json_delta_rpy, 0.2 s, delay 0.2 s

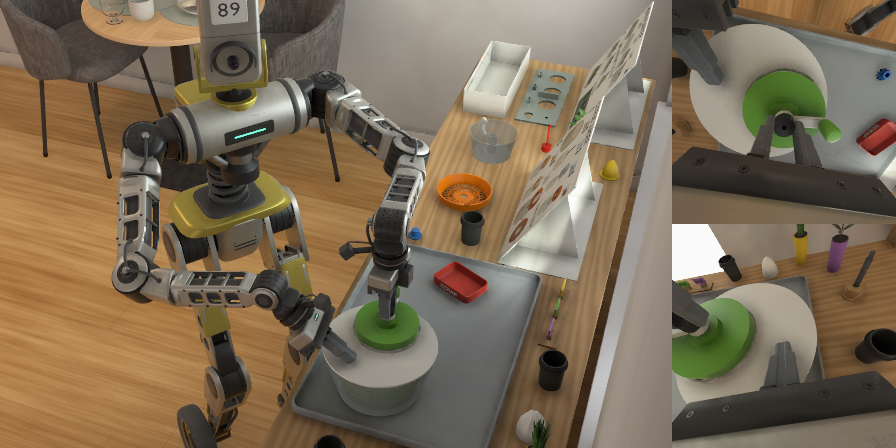R 605 -37 140, 53 53 -66, 72 -70 1, 0. L 567 76 186, 0 0 -100, -60 80 0, 26. Base. Camera 1713 -675 1461, -69 38 -61, 49 87 -1

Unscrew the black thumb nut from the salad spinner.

{"left": {"position": {"x": 0.0, "y": 0.1, "z": 0.0}, "rotation": {"roll": -0.4, "pitch": 0.1, "yaw": 23.9}, "grip": 0.00}}
